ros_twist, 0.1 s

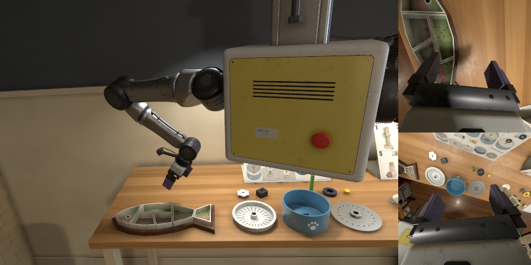R 515 49 488, -1 7 -100, 79 -61 -5, 94. L 127 477 152, -5 51 -86, 100 10 1, 94. Base. Camera -614 -77 690, 82 46 -35, 47 -88 -6

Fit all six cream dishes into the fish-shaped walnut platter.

finished: true
